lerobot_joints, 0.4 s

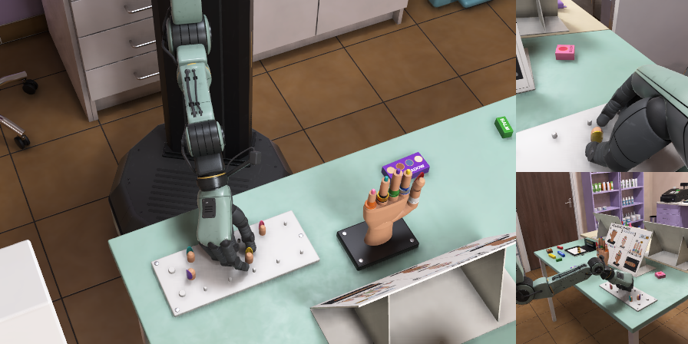R joints -17 5 98 6 -57 36, 618 228 30, 9 49 -87, 98 -18 0, 14, tips 20 33 149, 21 79 150, 8 52 90, -13 48 80. Torso joints 669. Base. Camera 1562 367 1562, -60 -8 -79, -14 99 1
{"j1.pos": -16.9, "j2.pos": 4.7, "j3.pos": 98.0, "j4.pos": 5.7, "j5.pos": -56.9, "j6.pos": 36.2, "grip.pos": 12, "thumb_x.pos": 19.6, "thumb_y.pos": 32.7, "thumb_z.pos": 148.6, "index_x.pos": 20.8, "index_y.pos": 79.3, "index_z.pos": 150.0, "middle_x.pos": 7.9, "middle_y.pos": 52.3, "middle_z.pos": 89.6, "ring_x.pos": -13.4, "ring_y.pos": 48.1, "ring_z.pos": 79.8, "t1.pos": 669.1, "forward.pos": 0.0, "left.pos": 0.0, "turn_left.pos": 0.0}

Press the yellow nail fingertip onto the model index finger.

{"j1.pos": -16.9, "j2.pos": 4.7, "j3.pos": 98.0, "j4.pos": 5.6, "j5.pos": -56.9, "j6.pos": 36.2, "grip.pos": 4, "thumb_x.pos": 19.7, "thumb_y.pos": 39.9, "thumb_z.pos": 148.7, "index_x.pos": 20.9, "index_y.pos": 72.2, "index_z.pos": 150.0, "middle_x.pos": 7.8, "middle_y.pos": 52.4, "middle_z.pos": 90.0, "ring_x.pos": -13.4, "ring_y.pos": 48.1, "ring_z.pos": 79.9, "t1.pos": 669.1, "forward.pos": 0.0, "left.pos": 0.0, "turn_left.pos": 0.0}
